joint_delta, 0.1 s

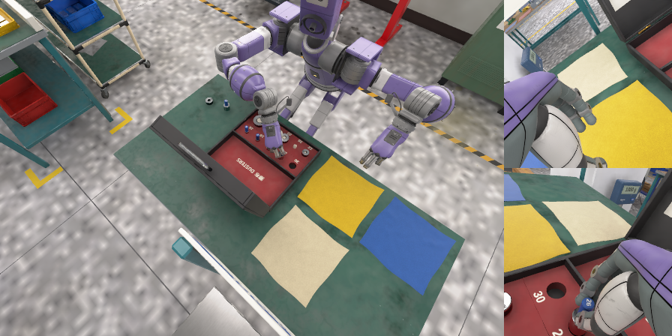R joints 129 14 -86 93 77 -54 52, 528 163 75, -17 28 -95, 79 61 4, 6, tips 15 35 124, 23 56 125, 6 57 125, -10 43 56. L joints 133 98 -61 112 93 -87 15, 415 441 192, 1 0 -100, -100 0 -1, 40, tips 15 -19 124, 24 -74 125, 7 -74 125, -10 -40 66. Torso joints 264. Base. Camera 981 405 919, -33 -30 -89, -66 75 -1

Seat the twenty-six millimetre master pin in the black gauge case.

R497501497501496504501494t503516494i498490496m500493497r500500500 L500500499500500501500500t500500500m500500500r500500500 B500500500
